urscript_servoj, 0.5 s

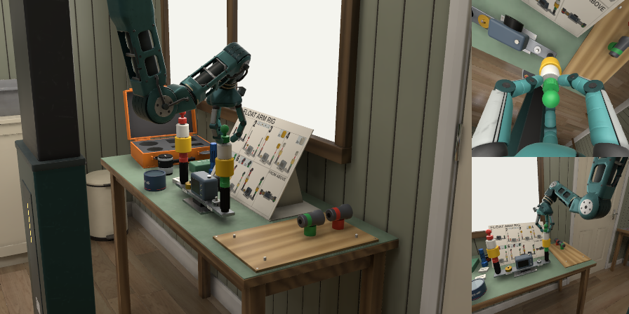R joints -9 5 114 41 -106 116, 388 115 250, 0 -1 -100, -3 -100 1, 28, tips 0 -23 152, 20 12 152, -19 11 152. Torso joints 836. Base. Camera -346 -1297 635, 46 85 -27, 88 -48 0
servoj([-0.1490, 0.0809, 1.9944, 0.7100, -1.8463, 2.0324])
rq_move(206)
set_thumb([0.000, -0.023, 0.152])
set_index([0.020, 0.012, 0.152])
set_middle([-0.019, 0.011, 0.152])
set_torso([0.836])
set_base([0.000, 0.000, 0.0000])

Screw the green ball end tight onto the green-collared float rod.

servoj([-0.1701, 0.0282, 2.0577, 0.6058, -1.6919, 2.2546])
rq_move(241)
set_thumb([0.000, -0.014, 0.148])
set_index([0.008, 0.004, 0.146])
set_middle([-0.006, 0.004, 0.146])
set_base([0.000, 0.000, 0.0003])
